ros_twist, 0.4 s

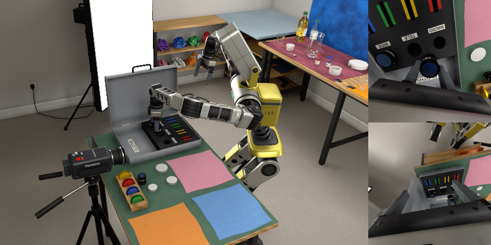R 267 -177 283, 22 13 -97, -49 87 0, 110. L 490 74 122, -1 0 -100, 2 100 0, 44. Base. Camera 350 1597 1130, 0 -84 -54, -100 -2 3

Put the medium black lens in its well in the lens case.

right_twist: {linear: {x: 0.000, y: 0.000, z: 0.000}, angular: {x: 0.00, y: 0.00, z: 0.00}}
right_gripper: {position: 0.110}
left_twist: {linear: {x: -0.024, y: -0.105, z: -0.029}, angular: {x: -0.01, y: -0.01, z: -0.03}}
left_gripper: {position: 0.034}
cmd_vel: {linear: {x: 0.000, y: 0.000}, angular: {z: 0.000}}
